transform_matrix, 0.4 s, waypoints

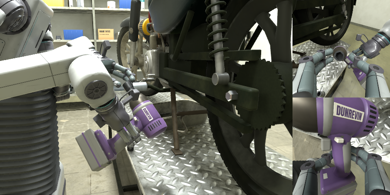R 489 -394 139, 38 53 -76, 42 -83 -37, 32, tips 0 -23 144, 12 26 146, -12 26 147. L 496 -313 274, 53 -74 -41, -81 -59 1, 38, tips 0 27 144, 12 -28 146, -12 -28 146. Camera 399 -993 388, 23 95 -23, 97 -24 -1
right matrix: 0.825 0.420 0.378 0.489 0.179 -0.829 0.530 -0.394 0.536 -0.370 -0.759 0.139; gripper: 0.032; thumb: 0.000 -0.023 0.144; index: 0.012 0.026 0.146; middle: -0.012 0.026 0.147
left matrix: 0.246 -0.810 0.531 0.496 -0.332 -0.586 -0.739 -0.313 0.910 0.006 -0.414 0.274; gripper: 0.038; thumb: 0.000 0.027 0.144; index: 0.012 -0.028 0.146; middle: -0.012 -0.028 0.146

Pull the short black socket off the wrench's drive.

right matrix: 0.828 0.418 0.374 0.488 0.177 -0.827 0.534 -0.395 0.533 -0.375 -0.758 0.144; gripper: 0.017; thumb: 0.000 0.015 0.122; index: 0.012 -0.008 0.131; middle: -0.012 -0.009 0.131
left matrix: 0.244 -0.811 0.532 0.502 -0.332 -0.585 -0.740 -0.319 0.911 0.004 -0.412 0.265; gripper: 0.041; thumb: 0.000 0.030 0.145; index: 0.012 -0.028 0.147; middle: -0.012 -0.028 0.147
